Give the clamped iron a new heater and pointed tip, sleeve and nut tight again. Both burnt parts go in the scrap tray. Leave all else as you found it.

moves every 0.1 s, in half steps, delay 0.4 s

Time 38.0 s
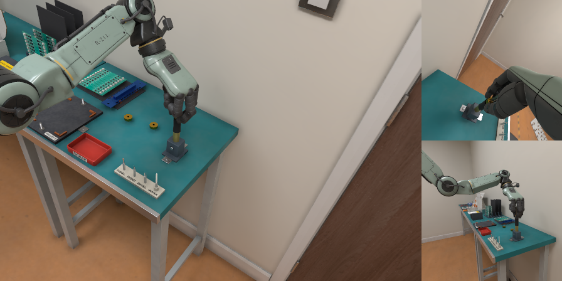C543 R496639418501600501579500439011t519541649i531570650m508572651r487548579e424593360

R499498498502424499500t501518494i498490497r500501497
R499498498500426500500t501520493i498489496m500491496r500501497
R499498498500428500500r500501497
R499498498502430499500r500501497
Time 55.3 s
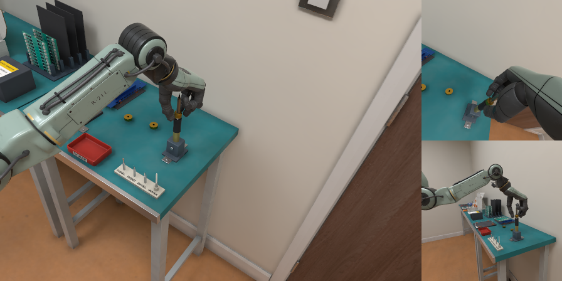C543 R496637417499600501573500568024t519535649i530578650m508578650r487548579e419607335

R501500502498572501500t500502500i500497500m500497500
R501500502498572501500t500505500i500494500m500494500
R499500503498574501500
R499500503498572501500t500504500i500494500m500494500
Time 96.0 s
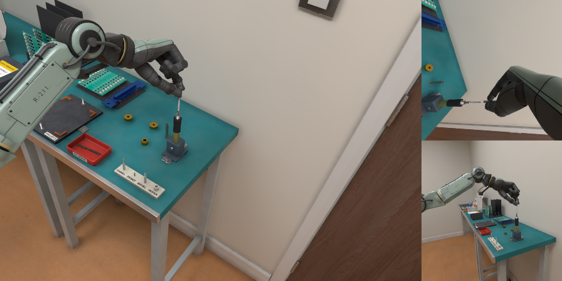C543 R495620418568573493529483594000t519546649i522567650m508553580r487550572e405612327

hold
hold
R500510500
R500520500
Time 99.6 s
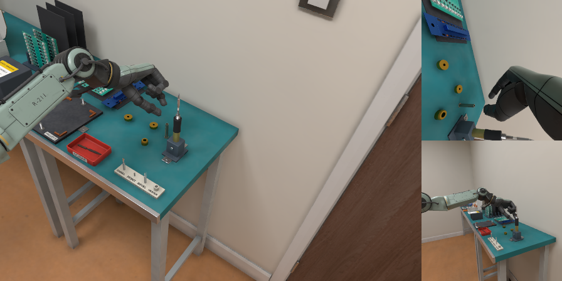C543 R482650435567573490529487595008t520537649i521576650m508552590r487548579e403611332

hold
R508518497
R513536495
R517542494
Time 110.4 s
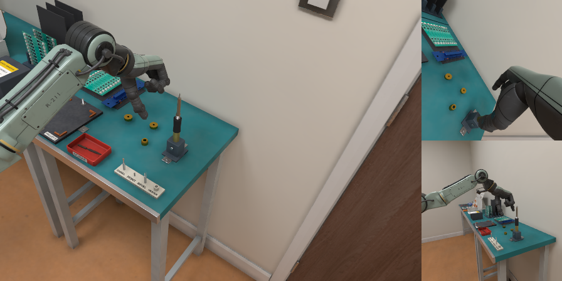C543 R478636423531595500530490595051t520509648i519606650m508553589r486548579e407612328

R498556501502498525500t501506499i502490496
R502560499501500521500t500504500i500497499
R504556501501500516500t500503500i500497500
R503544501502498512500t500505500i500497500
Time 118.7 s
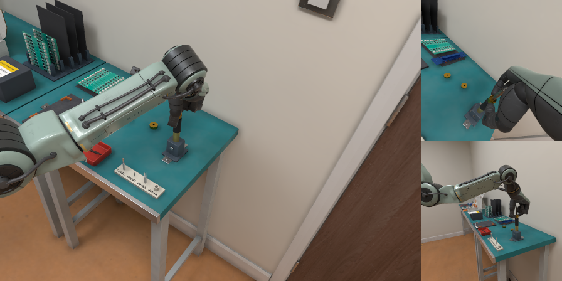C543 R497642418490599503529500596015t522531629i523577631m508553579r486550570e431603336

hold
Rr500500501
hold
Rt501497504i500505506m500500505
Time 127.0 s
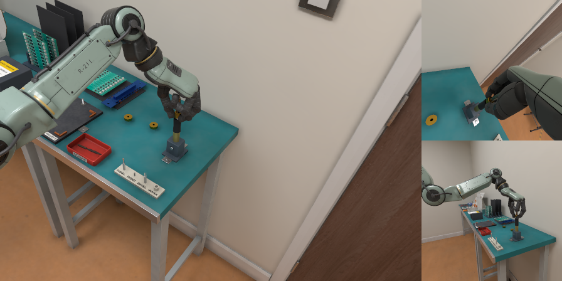C543 R496639417500600501600500492009t519542648i531571650m508569649r486551568e418604345

R501498502498534501500t500499500i500501500m500501500
hold
R501498502500504500500i500501500m500501500
Rt501500500i500501500m500501500
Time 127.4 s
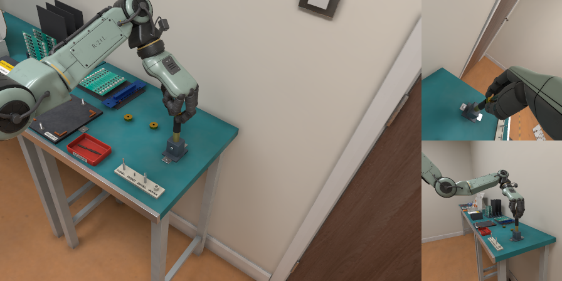C543 R496639418500600501581500442009t519542648i531571650m508569649r486551568e423595358

Rt500498500i500503500m500503500
Rt501494500i500506500m500506500r500499503
R500500500500490500500m500507500r500498507
R500500500500478500500i500502500m501504500r500497508
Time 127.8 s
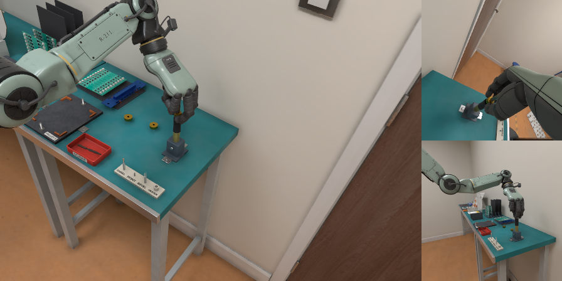C543 R496639418500600500575500433013t518540648i531573650m507571649r486551568e425592362

R499500498500458500500t500499500r500498508
R499498498500438500500
R499500496500426500500r500500503
R499500498500424500500r500500502
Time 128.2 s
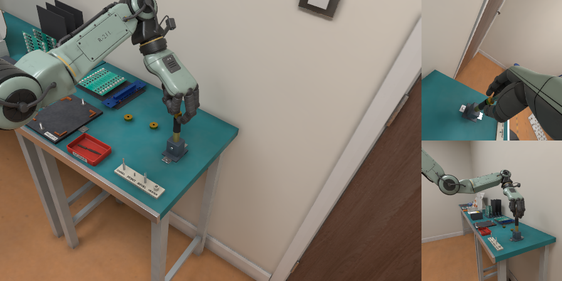C543 R496639418500600500578500438024t519535648i531579650m508578649r486550572e425592362

R499502498502424499500
R499502498502426499500
R499500498502428499500
R500498500503430501500
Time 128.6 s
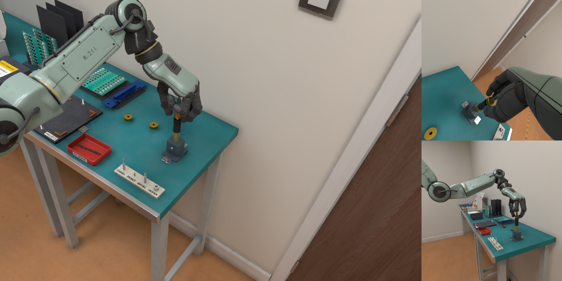C543 R496638418500600499598500481024t519535648i531578650m508578649r486548579e420600351

R502500499501434502500
R502500499500436500500
R500502500502434499500
R500502500503434501500
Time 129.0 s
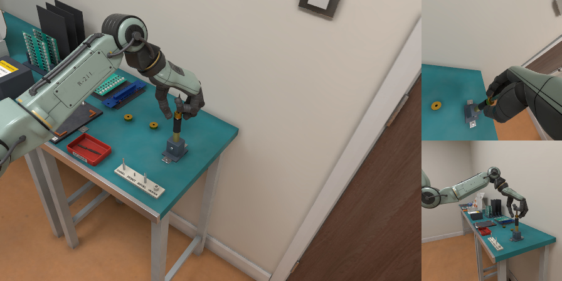C543 R496638417500600500593500537024t519535648i531578650m508578649r486548580e417606340

R502500499501434502500
R502500499501434502500
R502500499501432502500
R502500499501428502500
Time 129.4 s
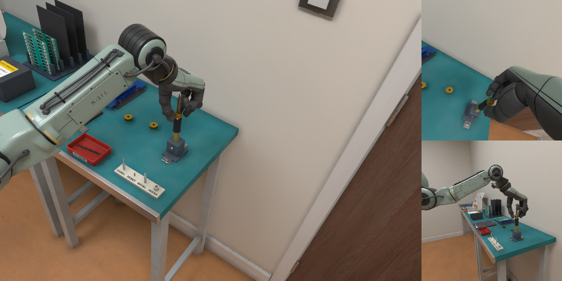C543 R496638417501600500563500578024t519535648i531578650m508578649r486548580e420607335

R500500500499424503500
R500500500499424503500
R502498499501422502500
R502498499501422502500t500501500i499499500
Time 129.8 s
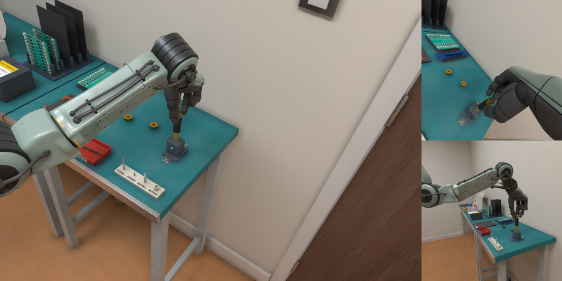C543 R496639417501600500516500599024t519535648i531578650m508578649r486548580e428604336

R500498500498426501500t500504500i499495500m500496500
R500498500498432501500i500495500
R501498502499438503500t500504500i500495500m500496500
R501498502500446500500t500504500i500495500m500496500
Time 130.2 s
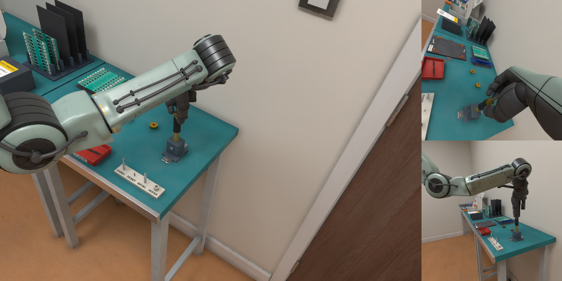C543 R496639417501600500457500590024t519535648i531578650m508578649r486548580e442594342

R498498501500462500500i500495500m500496500
R498498501500478500500t500499500i500500499m500496500
R500498500500496500500i500501500m500496501
R500498500500512500500t500504499i499497499m500499500
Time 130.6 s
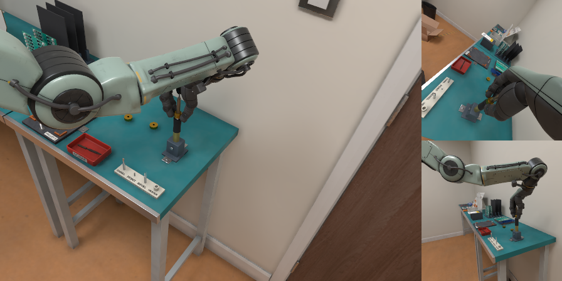C543 R497639417500600500419500558016t519538649i531572650m508574649r486548580e454579352

R500500500498530501500t501513497i499492499m499497498r500501498
R501502497498546501500t501515496i499492498m499496497r500500496
R499500498500558500500t502515496i499492498m499495497
R497500499502564499500t503516495i498491496m500494497r500500496
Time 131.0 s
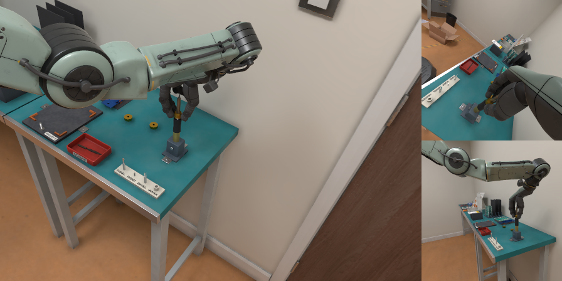C543 R496638418500600500412500548014t519538649i531572650m509570651r486548580e458572357

R497502499502570499500t504518494i498490496m500493497r500500497
R498502501500576500500t504520493i498489496m500493497r500500497
R498500501500578500500t505521493r500501497
R496500501499578498500r500501497
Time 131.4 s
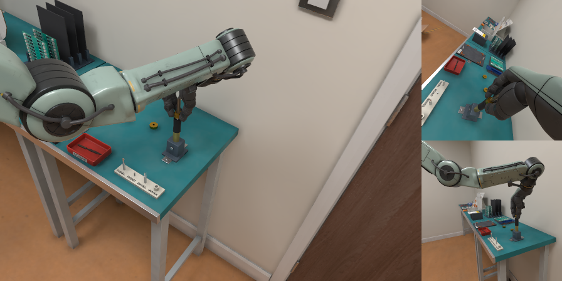C543 R497638417500600500436500577010t518541648i531569650m508570649r486548576e452583350

R496500501499576498500t505520493r500501497
R496500501500574500500
R496500501502572499500i497488496r500501497
R496500501499570498500
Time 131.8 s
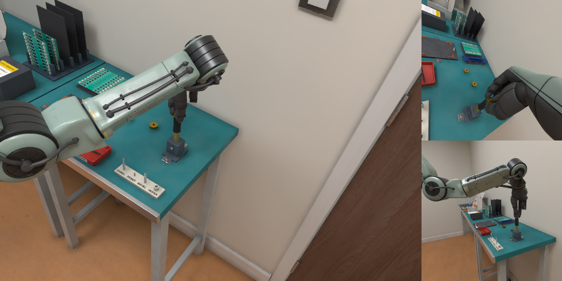C543 R497638417499600500488500599009t518541648i532569650m508569649r486549572e439597340

R497500503499566498500
R497500503499564498500r500502499
R497500503499566498500
R497500503497566499500
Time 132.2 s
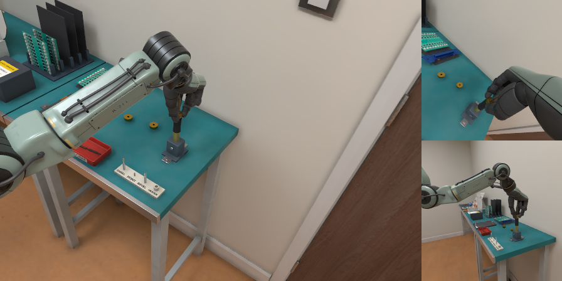C543 R496638417499600500544500590009t518542648i532569650m508569649r486550569e426605335

R497500503497566499500
R499500503499568498500
R499500503500570500500t506520493i497487495
R499500504498572501500
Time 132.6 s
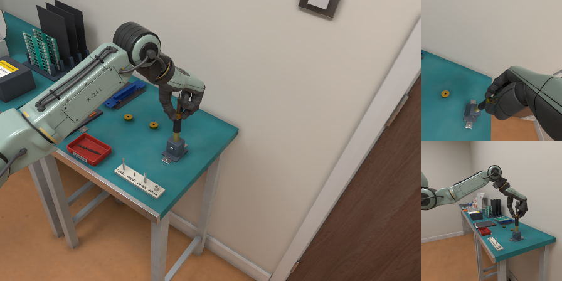C543 R496638417499600501582500557009t518542648i532569650m508569649r486552567e419607335

R499500504496576501500
R499500504498578501500
R499500504497576499500
R499500504498570501500t505516495i497490496m500494497
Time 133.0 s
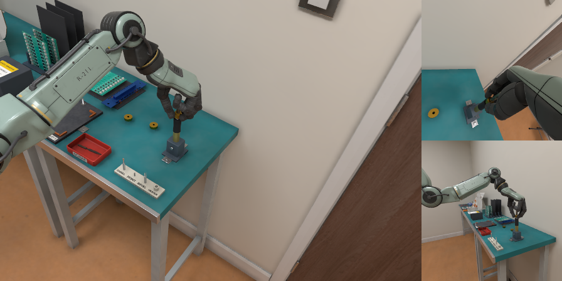C543 R496638417500600501600500508009t518542648i532569650m508569649r486552567e417606342

R501500504498554501500t502506498i499496498m500498499
R501498502498536501500t500499500i500501500m500501500
R499498503498518501500
Ri500501500m500501500
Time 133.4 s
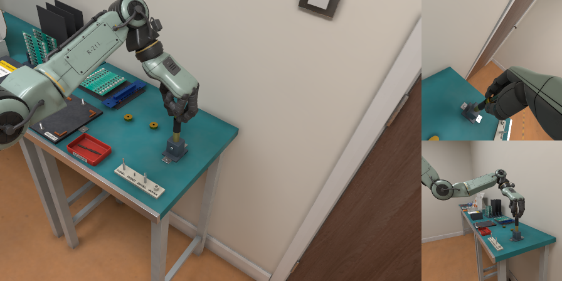C543 R496638418500600501588500452008t518542648i532569650m508569649r486552567e421598355

Rt500499500
Rt501497500i500502500m500502500
Rt501494500i500507500m500506500r500499503
R500500500500492500500i499508499m500507500r500499506
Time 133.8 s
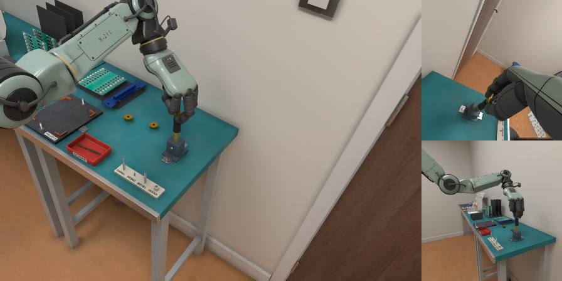C543 R496638418501600500574500433012t518540648i532571650m508571649r486552567e425592362

R500500500500480500500t501497500i499505499m500506500r500499506
R499502498500462500500i499501500m500501500r500499506
R499500498500442500500r500499505
R499500498500428500500r500498505
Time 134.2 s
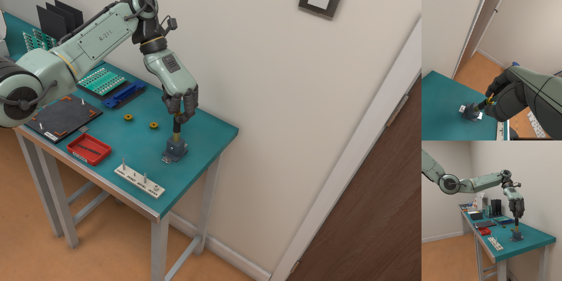C543 R496638418500600500575500434020t519536648i532575650m508575649r486552569e425592362

R499500498500424500500r500498504
R499502498500424500500
R499502498502424499500
R500500500502428499500
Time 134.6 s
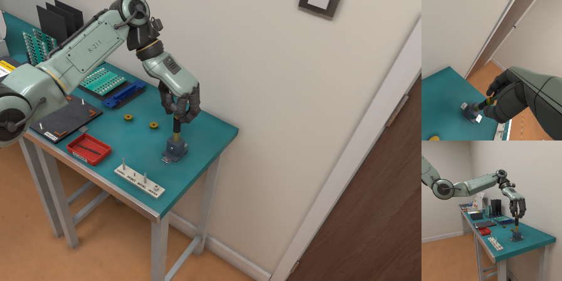C543 R496638418500600500593500464025t519534648i531578650m508578649r486550576e421597356

R501500497502432499500
R501500497503432501500
R500500500501434502500
R500500500501436502500
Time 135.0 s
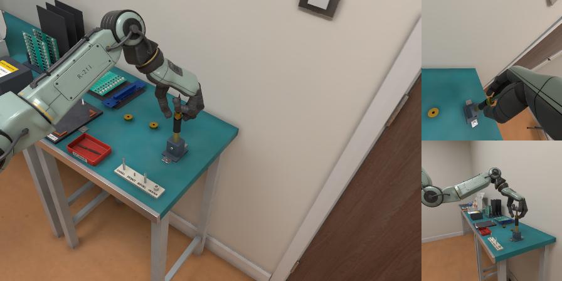C543 R496639418500600499598500522025t519534648i531578650m508578649r486548579e417605343

R502502499501436502500
R502500499503434501500
R502498499503432501500
R502500499500430500500
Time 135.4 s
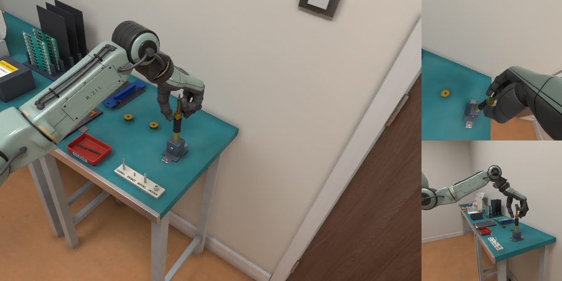C543 R496638417500600499574500567025t519534648i531578650m508578649r486548579e419607336

R502502499500428500500
R500500500499426503500
R500498500499424503500
R502498499501424502500
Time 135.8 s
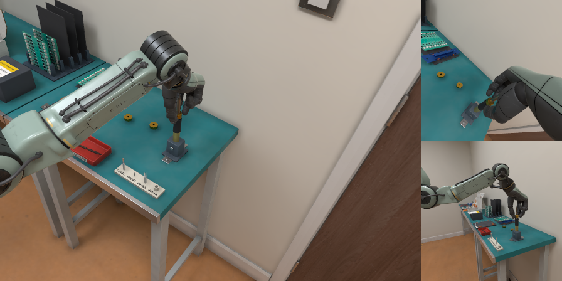C543 R496638417501600500531500595025t519534648i531578650m508578649r486548579e425605335

R502500499501422502500i500499500m500501501
R500500500499426503500t500503501i500496500m500497501
R501498502498430501500t500504500i500495500m500496500
R501498502498436501500t500504500i500495500m500495500
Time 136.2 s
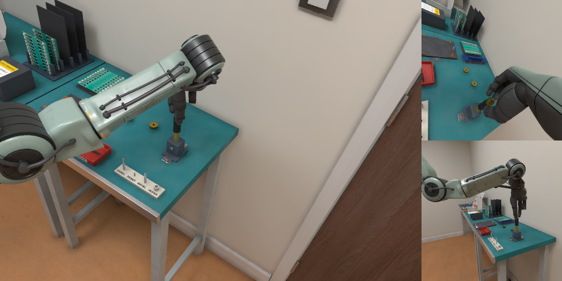C543 R496639417501600500474500597025t519534648i531578650m508578649r486548579e438598340

R500498500498444501500t500505500i500495500m500494500
R500498500500458500500i500495500
R498498501500474500500t500504500i500494500m500495500
R500498500500494500500t500502499i500498499m500499499
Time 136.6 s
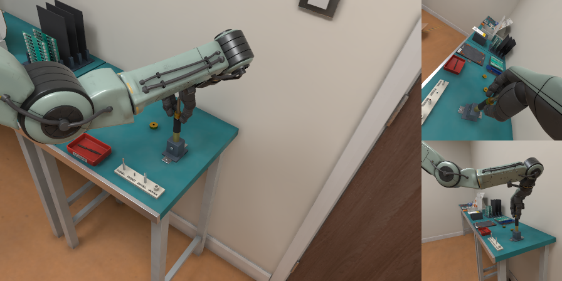C543 R497639417500600500427500568019t520537649i531574650m508575650r486548579e451584349

R500498500500508500500t501510497i499495498m500496498r500500498
R500500500500526500500t502519494i498492497m500492496r500500496
R500500500500542500500t502523492i498490496m499490495
R499498498500556500500r500500496
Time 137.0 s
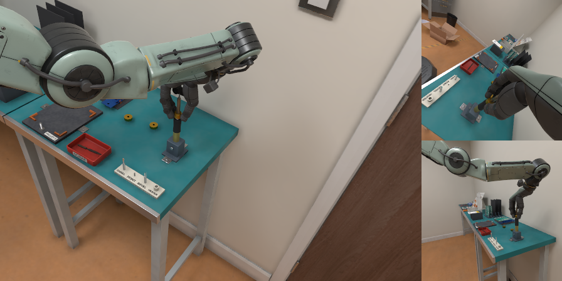C543 R496639418500600500411500546012t520539649i531570651m508570651r486548579e458572357

R497498499500564500500i497489496m499491496r500500497
R498500501500570500500r500500497
R498500501500576500500t504521493r500501497
R498498501501578497500
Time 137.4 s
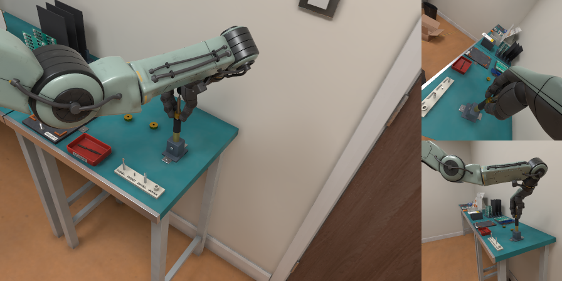C543 R497639417500600500425500566009t519541648i531570650m508569649r486548576e454579352

R498498501501578497500i498488496r500501497
R498500501500576500500
R498500501500574500500r500501497
R496498501499570498500
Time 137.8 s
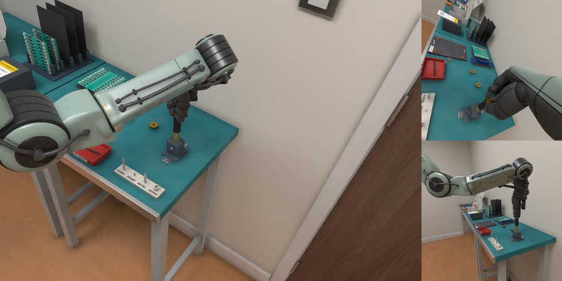C543 R497639417499600499471500596009t519541648i530570650m507568649r486549572e443593343

R496498501499568498500
R499500503499568498500r500502499
R499500503499566498500
R497498503499566498500
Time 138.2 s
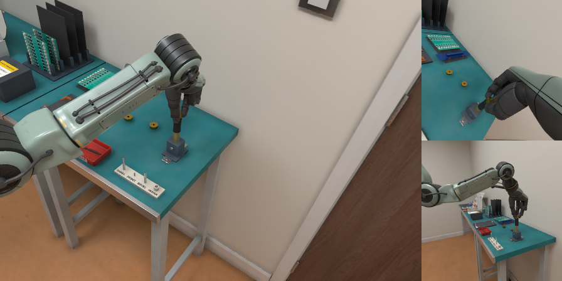C543 R496639417499600500528500596008t519542648i531570650m507569649r486550569e429603336

R499498503499564498500
R499500503497566499500
R499498503497568499500
R499498503498570501500
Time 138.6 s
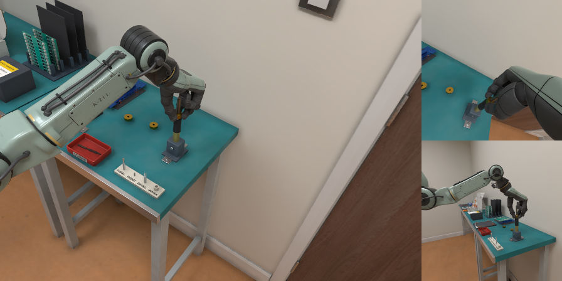C543 R496639417499600501572500569008t519542648i531570650m507569649r486552567e420607335

R499500504498572501500
R499500503497574499500
R499498503497576499500
R499498504498576501500
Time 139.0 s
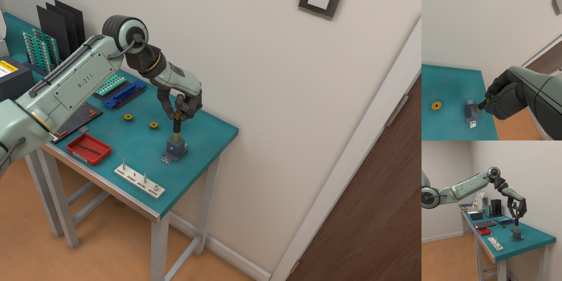C543 R496639417500600501597500525008t519542648i531570650m507569649r486552567e417606339

R501498504498574501500t504518494m500493497
R501498502496558501500t502508498i499495499m500497499
R501498502496538501500t501500500i500501500m500501500
R501498502498520501500t500499500
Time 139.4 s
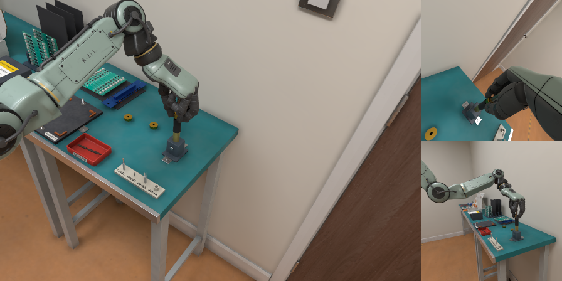C543 R496639418500600501595500468008t519542648i531570650m507569649r486552567e419601350

Ri500501500
Rt500500499i500501500m500500499
Rt500499500i500502500m500501500
Rt501495500i500507500m500506500r500499502
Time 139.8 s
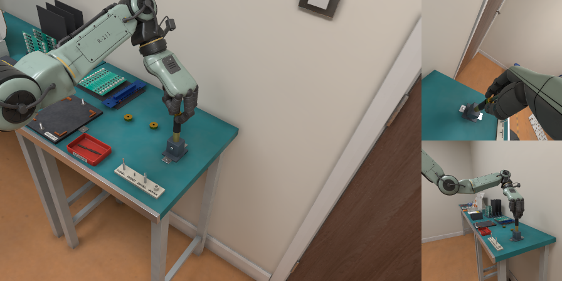C543 R496639418501600501575500434011t518540649i531571651m507570650r486552567e424593361

R500500500500496500500t501493500i499507499m501508500r500498506
R500500500500484500500t501496500i499504499m501508500
R497500499500466500500m501503500r500499506
R497500499500446500500m500499500r500499506
R499500498500430500500m500498500r500499506
